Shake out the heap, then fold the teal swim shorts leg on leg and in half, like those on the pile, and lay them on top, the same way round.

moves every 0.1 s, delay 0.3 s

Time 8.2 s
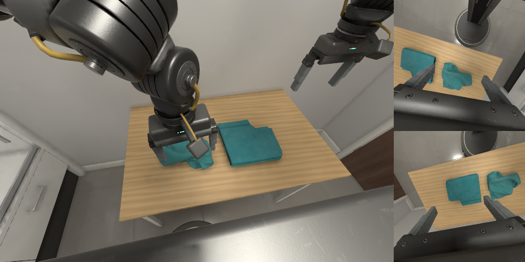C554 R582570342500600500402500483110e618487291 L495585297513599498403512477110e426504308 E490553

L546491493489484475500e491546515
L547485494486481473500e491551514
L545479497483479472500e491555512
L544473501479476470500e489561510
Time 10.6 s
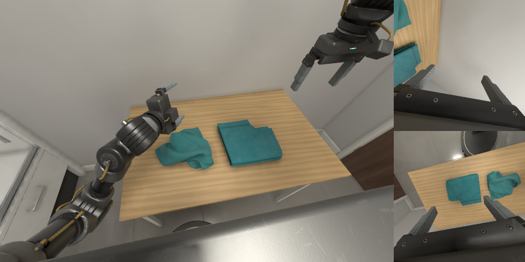C554 R582570342500600500402500483110e618487291 L483593353536529589484408536110e417632271 E490553

L446553483477460475500e501507481
L454547480480463478500e502505484
L462540480483467482500e502504487
L469534480486472485500e502503489
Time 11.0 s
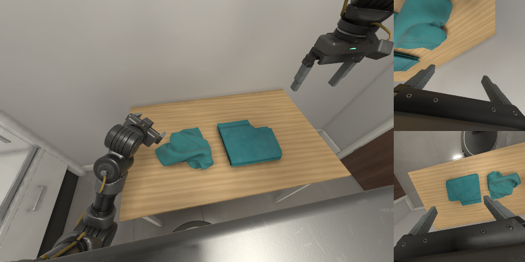C554 R582570342500600500402500483110e618487291 L450625350504566575418460540110e422639256 E490553

L475527482489476488500e502503491
L481522485491481491500
L486516488493486494500
L492510492496491496500
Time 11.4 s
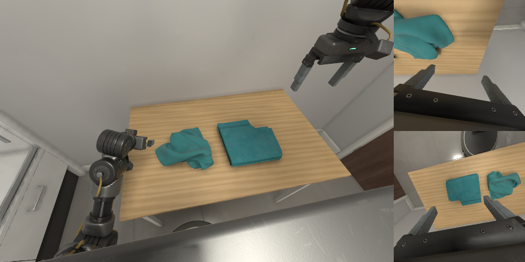C554 R582570342500600500402500483110e618487291 L435642343494582557401490504110e424642249 E490553

L496505496
hold
hold
L500500500499500500500
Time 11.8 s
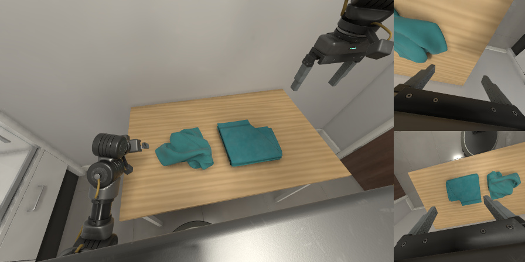C554 R582569342500600500402500483110e618487291 L429649337492588547401500483110e424642247 E490553

hold
R502502502501499501500 L500500500500500500500
R505504506503498502500
R508507510506497504500
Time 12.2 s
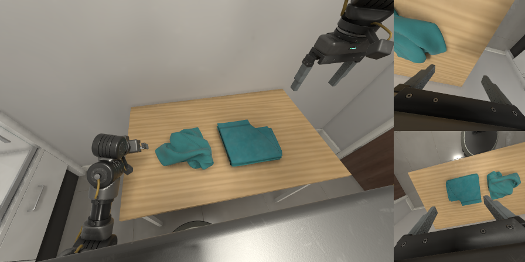C554 R582569342500600500402500483110e618487291 L428649337492588546402500482110e424642247 E490553

R511511513508496505500
R514514516510495507500
R517517520513494507500
R518519523515494508500
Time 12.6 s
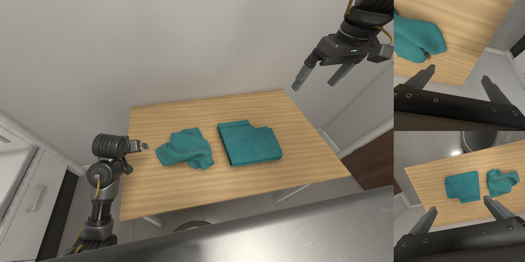C554 R584571344496600505402498479110e621489290 L428649337492588546402500482110e424642247 E490553

R518522525517494507500e534538485
R518524526519495507500e534544483
R518527527521496507500e534552482
R518529527522498506500e533560481
